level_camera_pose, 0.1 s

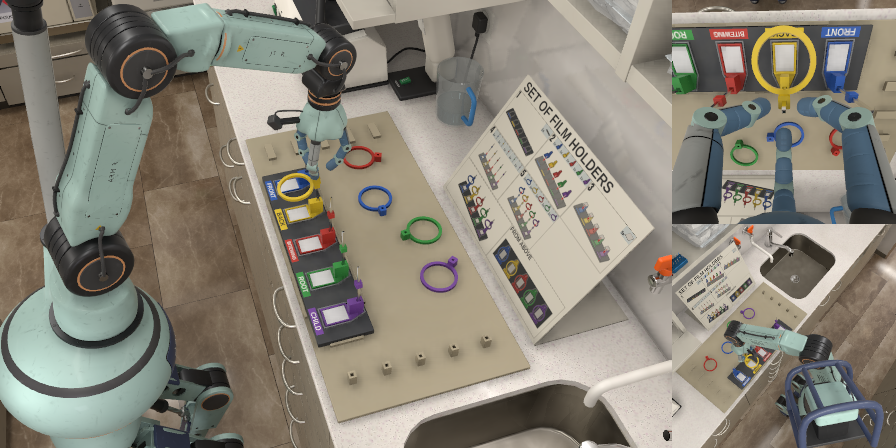R -45 938 1015, -10 99 -4, 24 6 97, 32, tips 0 -24 147, 21 12 146, -21 12 146. Base. Camera 1086, -1 74 68, 100 1 0
R489734504490599496524506597032t500500500i500500500m500500500 B500500500

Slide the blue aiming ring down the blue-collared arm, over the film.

R492728504491600497536506593032t500499500
